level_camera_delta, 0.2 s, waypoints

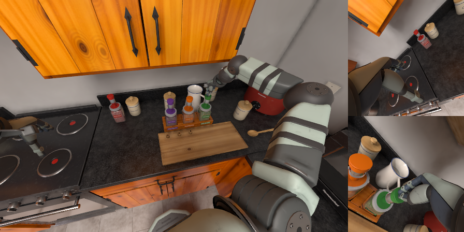R 204 432 582, -1 100 1, -11 -1 99, 0, tips 12 34 104, 20 41 105, 6 41 105, -8 34 55. L -389 318 198, 0 100 0, 43 0 -90, 81, tips 13 10 103, 18 -89 104, 3 -89 105, -11 -90 102. Base. Camera 669, 0 73 68, 100 0 0

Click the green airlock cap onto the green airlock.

R503518498499500500500t503521491i497491496m499491495r500500498 L499500499500500500500 B500500500
